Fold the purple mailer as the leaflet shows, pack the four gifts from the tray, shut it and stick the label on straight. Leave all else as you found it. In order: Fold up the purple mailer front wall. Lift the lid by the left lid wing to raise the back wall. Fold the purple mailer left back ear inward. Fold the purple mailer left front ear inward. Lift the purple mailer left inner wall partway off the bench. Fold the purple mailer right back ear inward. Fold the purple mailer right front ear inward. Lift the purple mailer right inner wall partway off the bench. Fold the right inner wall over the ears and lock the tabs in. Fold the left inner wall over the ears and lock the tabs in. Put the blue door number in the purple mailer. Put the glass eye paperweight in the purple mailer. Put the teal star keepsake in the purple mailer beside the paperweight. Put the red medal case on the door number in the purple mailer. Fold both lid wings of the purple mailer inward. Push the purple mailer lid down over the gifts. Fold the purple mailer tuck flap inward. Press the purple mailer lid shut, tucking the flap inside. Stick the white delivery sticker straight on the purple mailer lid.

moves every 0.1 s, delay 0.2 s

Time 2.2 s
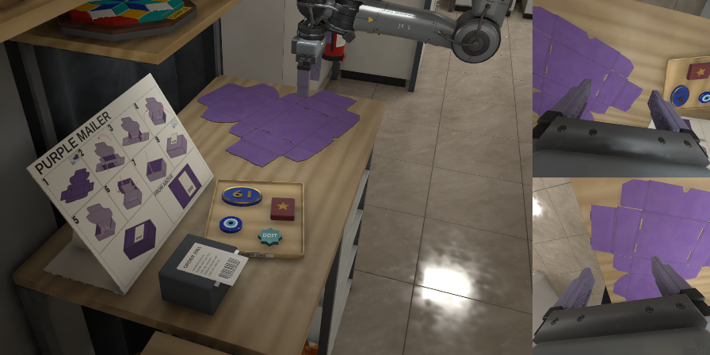C535 R542645624500600500467500405094e632592634 L527642550500600500467500406094e612597522

hold
B499505495
B498517484
B497530473
B497534470
B497526476
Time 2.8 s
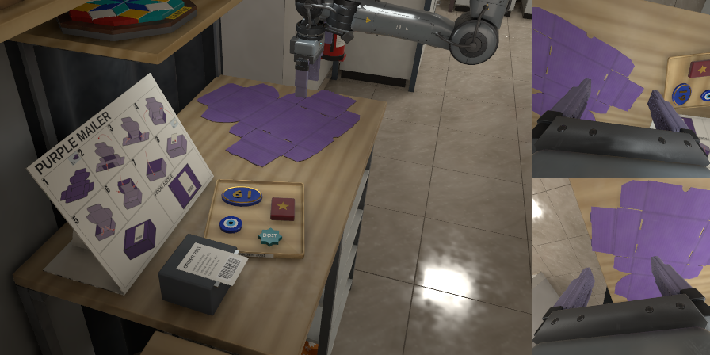C535 R542645623500600500464500407094e632592631 L525642549500600500464500407094e611597520

B499511489
hold
hold
hold
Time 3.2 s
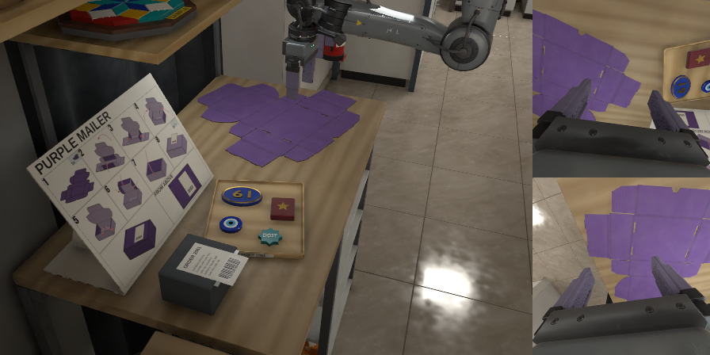C535 R543645620500600500459500409094e633592622 L521642547500600500459500409094e604597512

hold
hold
R500501500 L500501500
R500504500e500504500 L500504500e500504500
R500511500e500512500 L500511500e500512500
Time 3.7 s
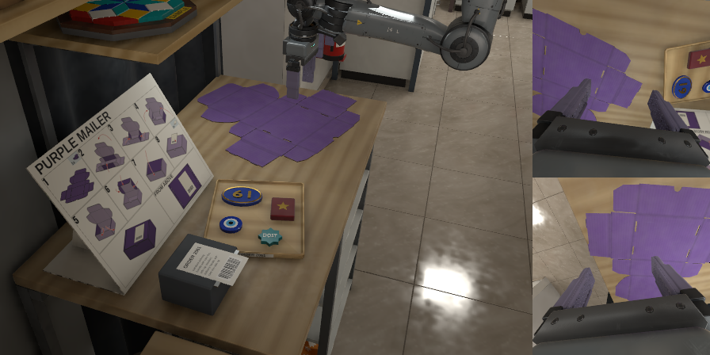C535 R543645620500600500459500409094e633592622 L522642547500600500459500409094e604597512

R500518500e500519500 L500518500e500519500
R500523500e500521500 L500523500e500521500
R500526500e500521500 L500526500e501521500
R500524500e500521500 L500525500e501520500
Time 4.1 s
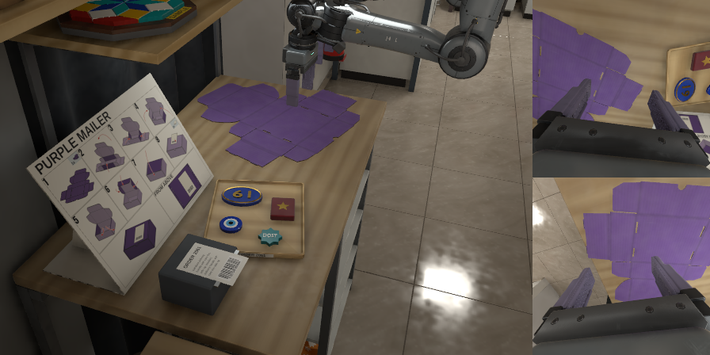C535 R543653620500600500459500409094e633599622 L521649547500600500459500409094e604604512

R500521500e500520500 L501521500e500520500
R500519500e500520500 L500518500e500520500
R500520500e500520500 L500519500e500520500
R500520500e500520500 L500520500e500520500
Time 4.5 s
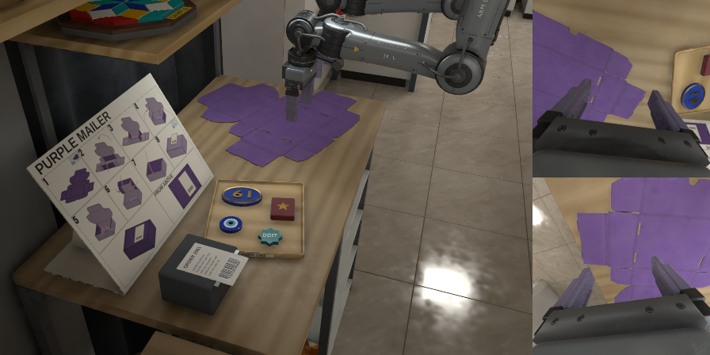C535 R543662620500600500459500409094e633606622 L522658547500600500459500409094e605610512

R500519500e500520500 L500519500e500520500
R500519500e500520500 L500519500e500520500
R500517500e500520500 L500517500e500520500
R500511500e500518500 L500512500e499518500
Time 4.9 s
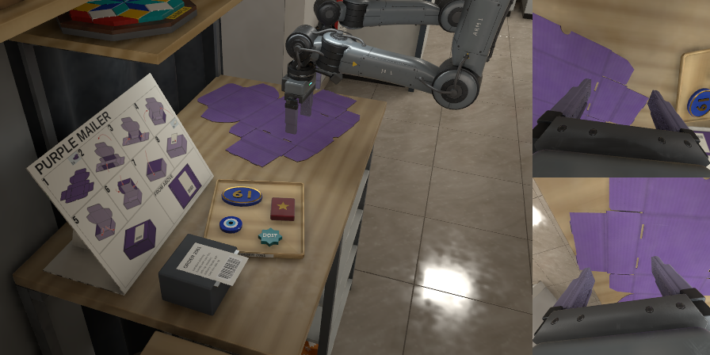C535 R543670620500600500459500409094e633615622 L522667547500600500459500409094e605619512

R500504500
hold
hold
hold
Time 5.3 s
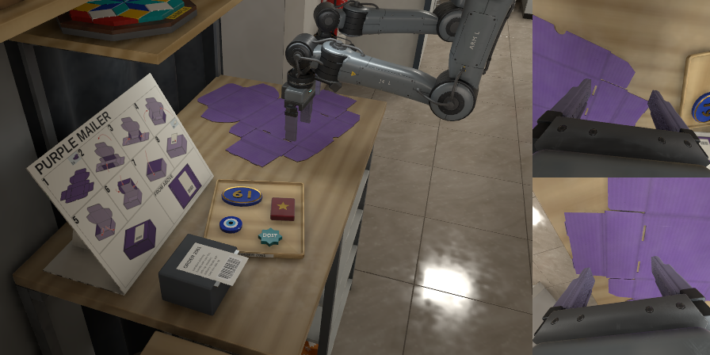C535 R543674620500600500459500409094e633622622 L522671547500600500459500409094e604627512

hold
R503506495503504502460 L499508514500503503460
R506512491506509504460 L499515528500507506460
R507517492506509504460 L500519532500508507460
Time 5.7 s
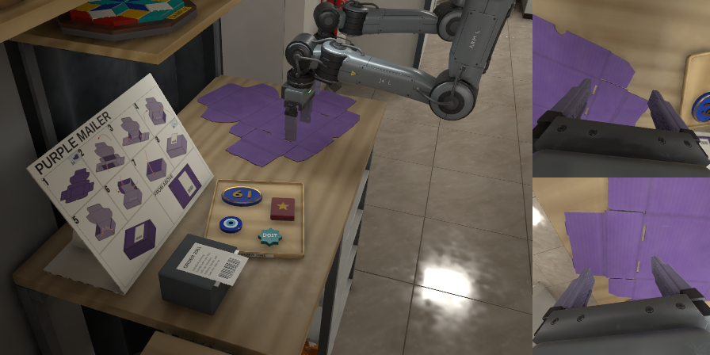C535 R543675620499600501458500409094e633622622 L521672548499600500459500409094e604626512

R505519493505507504500 L499521529501508508500
R503522495 L498526519501505505500
R502524498501501501464 L500531510501501501467
R500520499 L500525504501500500500
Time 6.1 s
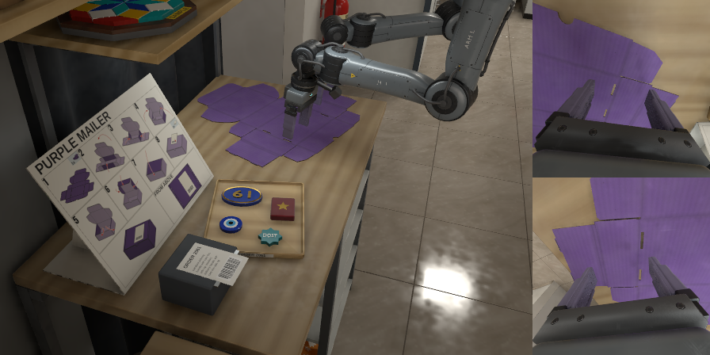C535 R546684616494599510447505415071e638623627 L521683561489599501448495415069e602626510

R499514500 L500515502
R500512500 L499511500
R500511500 L500511500
L500511499
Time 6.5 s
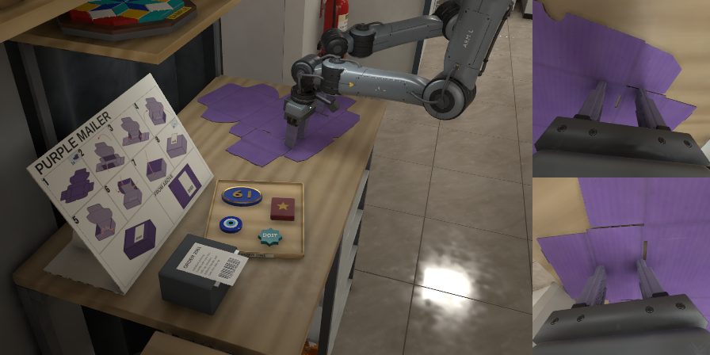C535 R545690616493599510447505415049e637623627 L521690563489599501448495415050e602626512

R501511501
hold
hold
R510511502502498499500 L515511497498496502500
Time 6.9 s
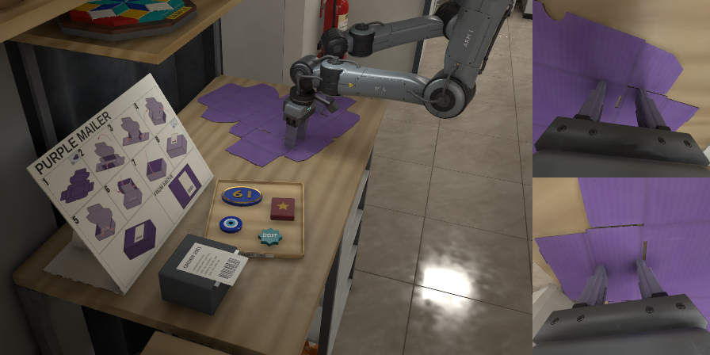C535 R545690616493599508448503415049e638623626 L521690563490599503448497415050e602626513

R519511503502495499500 L530511495498493502500
R527512504503493499500 L544512493498493501500
R532512503503491498500 L551513492498492499500
R533512502503490497500 L554513491497491498500
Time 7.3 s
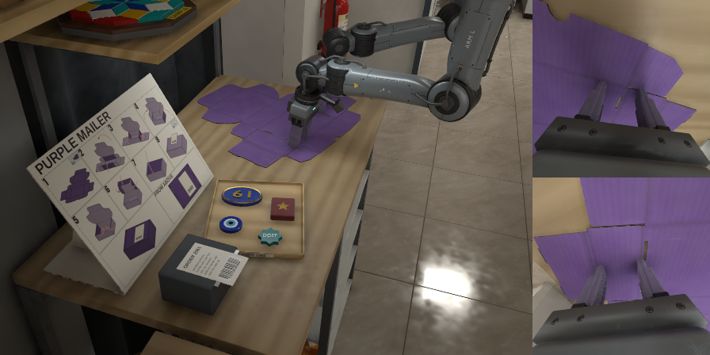C535 R547690616491599507452502412050e641624626 L525690562487599503454496411049e606626510

R534512501503489497500 L555513491497491498500
R534512500502488497500 L557513491497490498500
R533512500502489497500 L556513492497490498500
R531512500503489497500 L555513492497492498500
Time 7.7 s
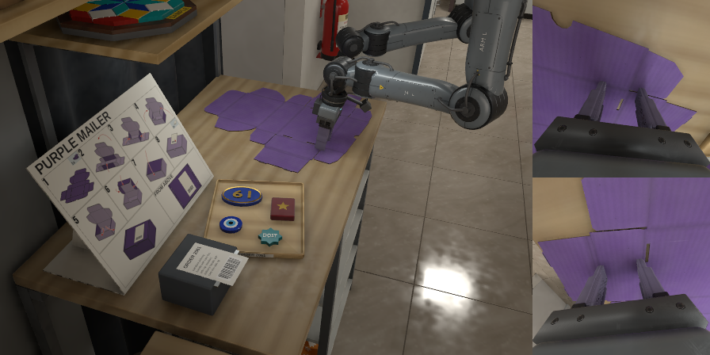C535 R556690617489599506465502406050e650626629 L542690560487599501468497405049e615625499

R531512499503489496500 L552513492497492498500
R529512499503491496500 L547513493497493497500
R524511499503493497500 L540511494497495497500
R518504499502495497500 L527503495496498498500
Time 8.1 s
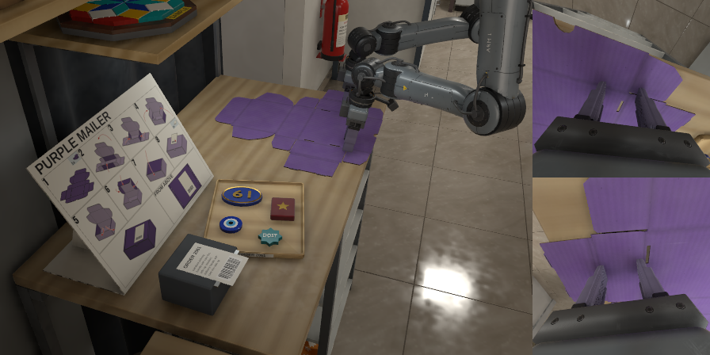C535 R564690617489599505479503402050e659626630 L560690559487599500483497401050e618623487

R515495500 L519495495
R507486500 L508486497
R498480501 L498481500
R497487501 L497488500
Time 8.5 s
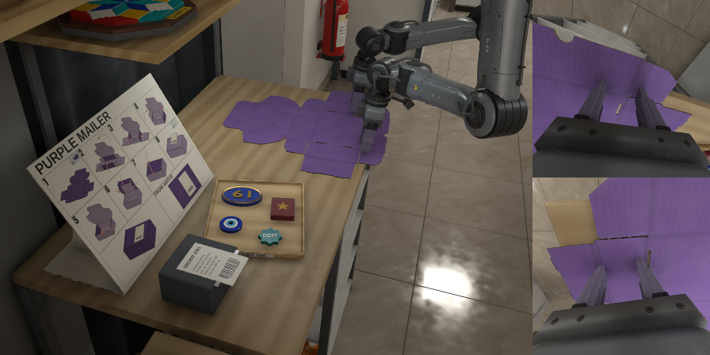C535 R571689616491599505485504401050e664626630 L570688558489599497486495401050e614621481

hold
L502500500
hold
hold
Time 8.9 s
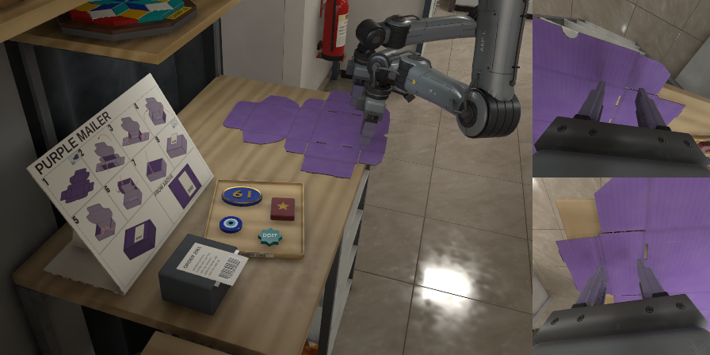C535 R570684617491599506485505401050e663626631 L569684557489599496486495401050e610620479

hold
R490497484499503499500 L503500501499510500510
R480494468498505498500 L505499502499520500500
R475493461497506498500 L503498500498523500500
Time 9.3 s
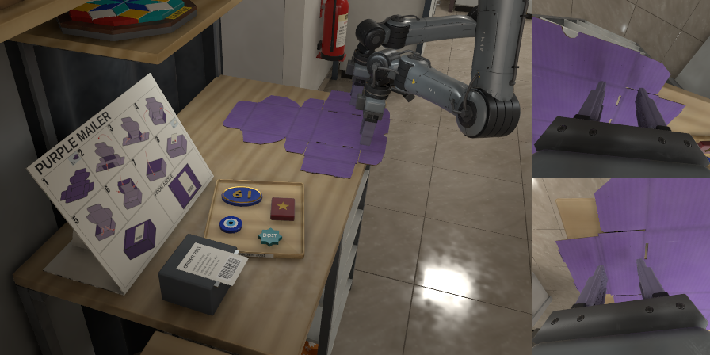C535 R568684614491599506483504402050e661626630 L570684558489599496480494402050e610620479

R478497464496506498500 L505498500498523500500
R484512474497505498500 L506498502498523500500
R490525483498503499500 L506498501498523500500
R496523492 L505498502498523500500
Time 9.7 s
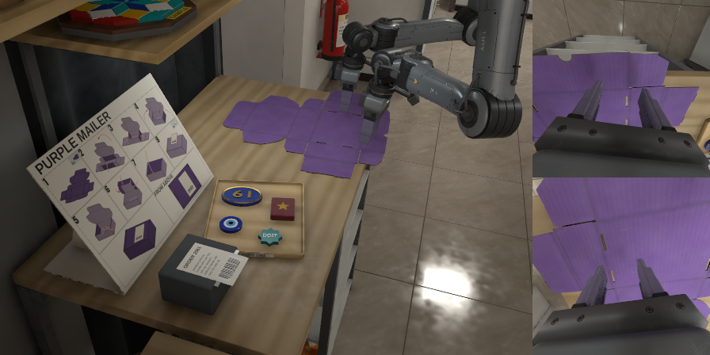C535 R559682600494600502476501403050e651626624 L571683558488599498451492413060e610619477

R499515497 L506498502498523500500
R500512500 L505498502498523500500
R500511500 L505498501498522500500
R501512500 L505498501498522500500
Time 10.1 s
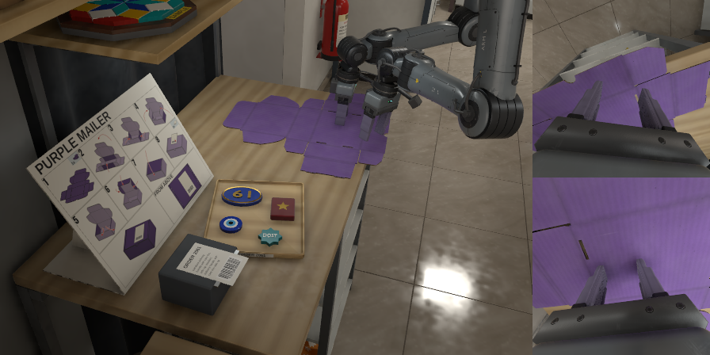C535 R557690597495600501474500403050e646625621 L574682559487599499423489437060e609618475

L505498501498523499500
L504498500498523499500
L505499500499523500500
L504499500499523500500
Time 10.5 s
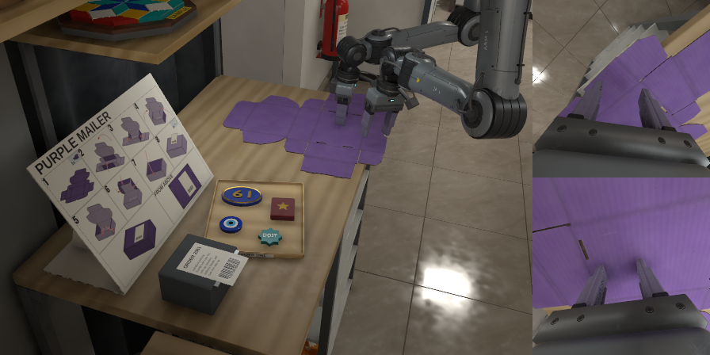C535 R557691597496600501474500403050e646625621 L576681560487599500406488468060e611618474

L504499500498523500500
L504499501498523500500
L503502500498522500500
L504512500498517500500
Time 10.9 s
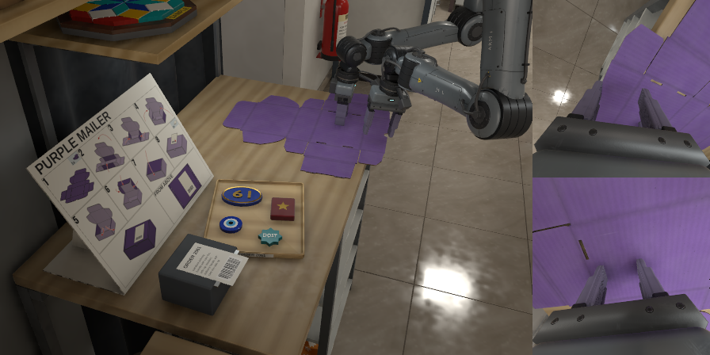C535 R557691597496600501474500403050e646625621 L578681560488599503401488503060e613617473

L504521501499511500500
L502515500500505500500
hold
L500500499
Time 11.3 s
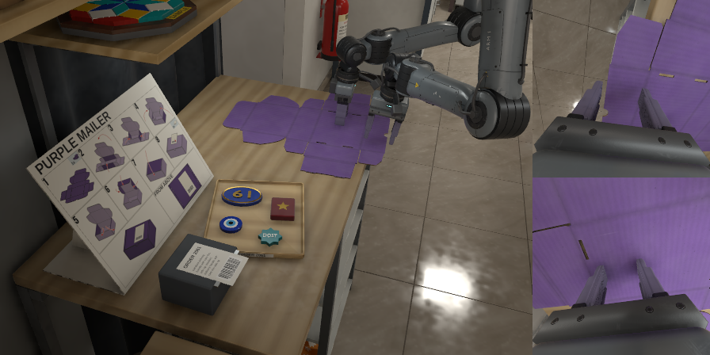C535 R557691597496600501474500403050e646625621 L579687561488599503404488527060e612618473

hold
hold
L499505499
L498510499
L497510499
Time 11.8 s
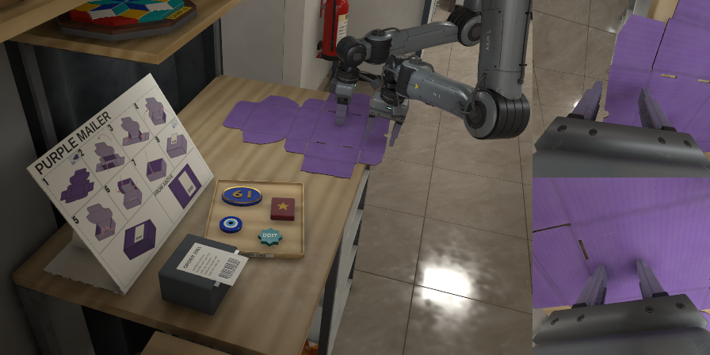C535 R557691597496600501474500403050e646625621 L579687561489599503404488526060e612618473

L497507499
L495503500
L492501501
L493500501
